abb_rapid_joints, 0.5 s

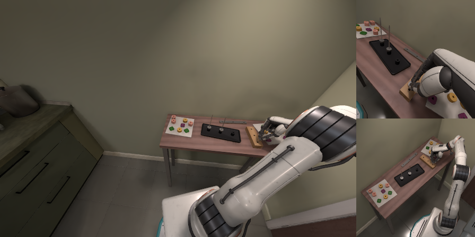R joints 74 32 85 17 91 -114, 364 -476 94, 2 31 -95, 100 5 4, 0, tips 22 56 177, 23 78 179, 9 63 90, -14 60 80, -31 59 72. Torso joints 491. Base. Camera 21 137 683, 71 -15 -68, -21 -98 0
MoveAbsJ [74.1,32.2,84.5,16.9,90.8,-114.2], vmax, fine, tool0;
g_MoveTo 0.0;
Set_thumb [21.7,56.0,176.7];
Set_index [22.9,77.8,178.7];
Set_middle [9.3,63.1,90.1];
Set_ring [-14.2,59.5,80.3];
Set_little [-31.1,59.1,72.4];
Set_torso [490.8];
Set_base [0.0,0.0,0.0];

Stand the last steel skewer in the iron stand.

MoveAbsJ [71.5,28.5,88.6,19.8,87.1,-111.0], vmax, fine, tool0;
Set_thumb [22.7,72.4,170.7];
Set_index [25.9,58.9,171.6];
Set_middle [9.3,63.8,89.5];
Set_ring [-14.9,60.7,79.8];
Set_little [-30.4,58.7,72.6];
